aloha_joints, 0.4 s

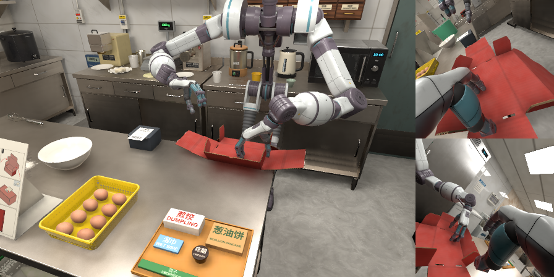R joints 26 68 -20 119 121 -28 -64, 592 -226 1001, 36 49 -79, 37 70 61, 72, tips 21 12 153, 30 104 155, 6 104 154. L joints 56 31 -45 99 66 -79 -38, 641 62 830, -2 10 -99, -13 99 10, 89, tips 21 -4 153, 31 -112 155, 5 -114 155. Torso joints 504. Base. Camera 1638 207 1464, -82 -30 -49, -33 94 -2
[0.970, 0.547, -0.780, 1.727, 1.159, -1.374, -0.666, 0.74, 0.021, -0.004, 0.153, 0.031, -0.112, 0.155, 0.005, -0.114, 0.155, 0.449, 1.187, -0.351, 2.080, 2.109, -0.482, -1.118, 0.60, 0.021, 0.012, 0.153, 0.030, 0.104, 0.155, 0.006, 0.104, 0.154, 0.504, 0.000, 0.000, 0.000]

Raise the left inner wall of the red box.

[1.043, 0.425, -0.811, 1.530, 1.302, -1.398, -0.965, 0.75, 0.022, -0.005, 0.153, 0.031, -0.111, 0.155, 0.006, -0.114, 0.155, 0.733, 1.125, -0.594, 2.061, 1.761, -0.668, -0.906, 0.35, 0.022, 0.027, 0.153, 0.030, 0.086, 0.155, 0.006, 0.086, 0.154, 0.505, 0.000, 0.000, 0.000]
